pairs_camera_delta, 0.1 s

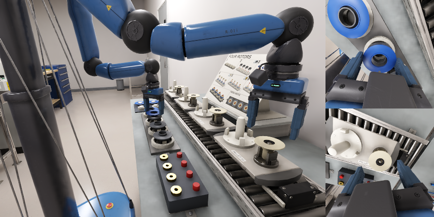R 268 46 426, 3 95 31, 67 21 -71, 84. L -45 14 896, 3 95 31, 84 14 -53, 81. Base. Camera 322, -3 -95 -31

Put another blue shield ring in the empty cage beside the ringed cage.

R: position x=+0 y=+0 z=+0 | L: position x=+0 y=+2 z=+0 grip=-12 | base forward=+0 left=+0 turn_left=+0.0
